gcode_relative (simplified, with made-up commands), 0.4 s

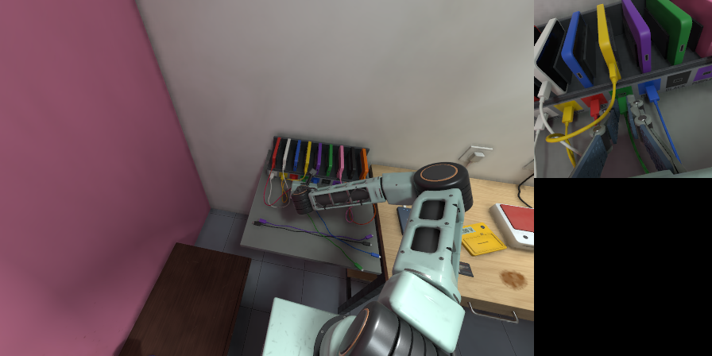R 630 143 47, 80 2 -60, 4 -100 1, 15. Base. Camera -5 155 789, 63 16 -76, 24 -97 0

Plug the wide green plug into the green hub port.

G91 G1 X10.6 Y-0.2 Z1.0 A0.2 B-0.5 C0.1 S7.8
